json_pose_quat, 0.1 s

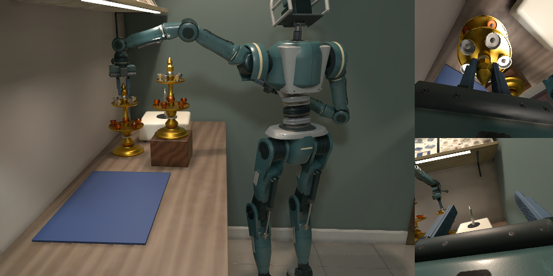R 305 74 306, 46 80 38, 87 -50 1, 110. L 193 777 286, 0 0 -100, 6 -100 0, 27. Base. Camera -1392 937 577, 90 -32 -31, -33 -94 0
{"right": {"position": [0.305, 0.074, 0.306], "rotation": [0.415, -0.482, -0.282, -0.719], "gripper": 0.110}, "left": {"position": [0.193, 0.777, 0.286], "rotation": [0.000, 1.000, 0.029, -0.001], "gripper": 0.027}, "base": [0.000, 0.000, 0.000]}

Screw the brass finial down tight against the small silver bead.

{"right": {"position": [0.305, 0.075, 0.306]}, "left": {"rotation": [0.000, 0.987, -0.158, -0.001], "gripper": 0.016}}
